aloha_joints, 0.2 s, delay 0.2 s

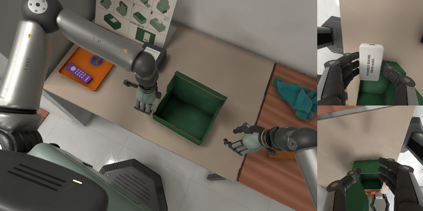R joints 112 63 -120 105 -61 25 -47, 507 -282 126, 0 41 -91, -100 -3 -1, 39, tips 0 -29 145, 23 27 146, 0 27 146, -23 27 147. L joints 111 24 -114 115 -69 12 6, 454 89 119, -1 0 -100, 99 12 -1, 46, tips 0 33 145, 23 -31 146, 0 -31 147, -23 -31 147. Torso joints 681. Base. Camera 186 -109 942, 32 17 -93, 53 -85 2
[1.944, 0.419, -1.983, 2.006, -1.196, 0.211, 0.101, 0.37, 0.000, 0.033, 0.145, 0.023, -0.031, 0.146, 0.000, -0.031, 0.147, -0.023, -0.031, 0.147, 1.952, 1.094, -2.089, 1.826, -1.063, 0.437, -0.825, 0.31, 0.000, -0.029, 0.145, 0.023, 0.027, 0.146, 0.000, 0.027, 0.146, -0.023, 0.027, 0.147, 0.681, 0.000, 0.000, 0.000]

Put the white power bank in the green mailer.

[1.908, 0.182, -1.942, 1.802, -1.190, 0.262, 0.074, 0.25, 0.000, 0.021, 0.142, 0.023, -0.026, 0.145, 0.000, -0.024, 0.145, -0.023, -0.023, 0.145, 1.953, 1.093, -2.088, 1.828, -1.063, 0.437, -0.823, 0.31, 0.000, -0.029, 0.145, 0.023, 0.028, 0.146, 0.000, 0.027, 0.147, -0.023, 0.028, 0.147, 0.680, 0.000, 0.000, 0.000]
